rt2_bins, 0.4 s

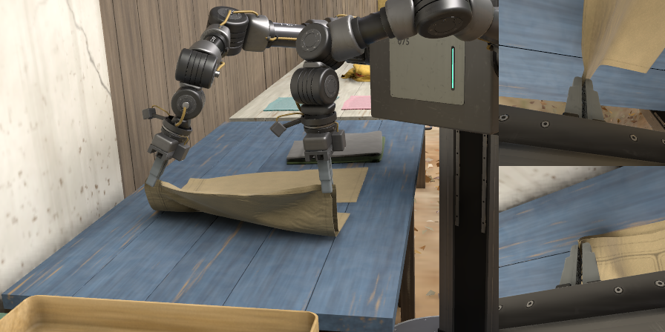R 701 -353 101, 36 -33 -87, -82 -55 -12, 4. L 547 67 130, -9 1 -100, -85 -52 7, 3. Base. Camera 1539 1052 580, -60 -75 -27, -76 64 -7

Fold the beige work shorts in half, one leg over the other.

0 100 108 158 133 118 129 255 96 103 177 130 137 129 241 128 128 128
